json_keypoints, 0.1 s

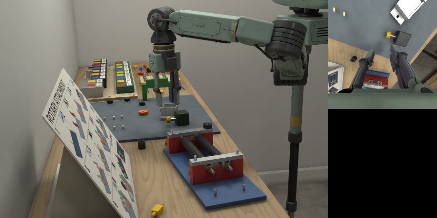R 680 37 111, -1 0 -100, -98 -21 1, 40. Base. Camera 1058 1336 483, -26 -92 -29, -96 29 -5
{"arm": {"points": [680.3, 37.0, 230.7, 709.1, 43.4, 110.5, 650.0, 30.8, 110.9]}, "base": [0.0, 0.0, 0.000]}

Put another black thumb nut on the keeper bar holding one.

{"arm": {"points": [689.7, 0.9, 228.7, 717.9, 12.4, 108.8, 661.9, -10.2, 108.6]}}
